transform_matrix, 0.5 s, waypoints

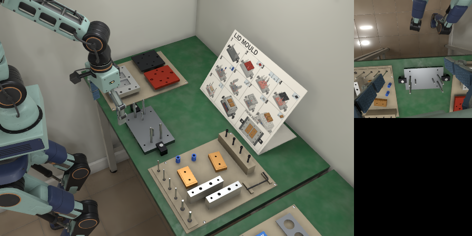R 324 -133 230, -1 -1 -100, -38 92 0, 138. Base. Camera 267 -964 1059, 23 64 -73, 95 -32 1
matrix: -0.925 -0.380 -0.012 0.324 -0.380 0.925 -0.006 -0.133 0.014 -0.001 -1.000 0.230; gripper: 0.138
base: 0.000 0.000 0.000

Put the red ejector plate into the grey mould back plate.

matrix: -0.533 -0.846 -0.006 0.446 -0.846 0.533 -0.001 0.014 0.005 0.004 -1.000 0.179
